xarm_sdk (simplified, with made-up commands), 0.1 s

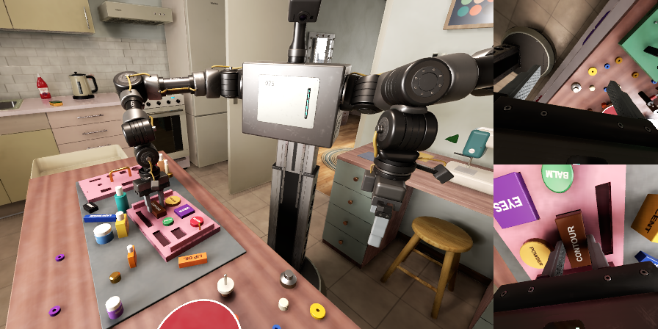R 455 -360 894, 0 0 -100, 95 -32 0, 35. L 451 330 1083, 0 0 -100, 100 0 0, 110. Base. Camera 947 266 1413, -80 -41 -43, -46 89 2
right.set_servo_cartesian([455.0, -360.5, 893.5, 179.9, -0.1, 71.3])
right.set_gripper_position(273)
left.set_servo_cartesian([451.1, 330.2, 1083.0, -179.8, 0.0, 90.0])
left.set_gripper_position(850)
base.move(0.0, 0.0, 0.0)

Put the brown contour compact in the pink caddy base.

right.set_servo_cartesian([455.0, -360.3, 886.3, 179.9, -0.1, 71.3])
right.set_gripper_position(228)
left.set_servo_cartesian([451.1, 330.1, 1082.9, -179.8, 0.0, 90.0])
